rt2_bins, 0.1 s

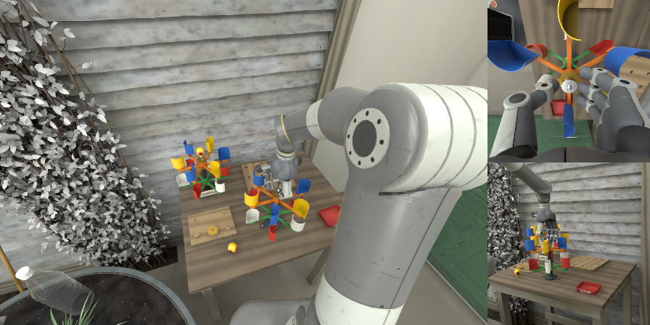R 519 -1 240, 0 0 -100, 98 21 0, 33, tips 0 -30 176, 30 27 178, 0 27 178, -30 27 178. Base. Camera 23 153 842, 74 -3 -68, -4 -100 0

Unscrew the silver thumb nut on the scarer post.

0 128 129 128 128 128 89 199 128 128 128 128 128 128 128 128 128 128 128 128 128 128 128
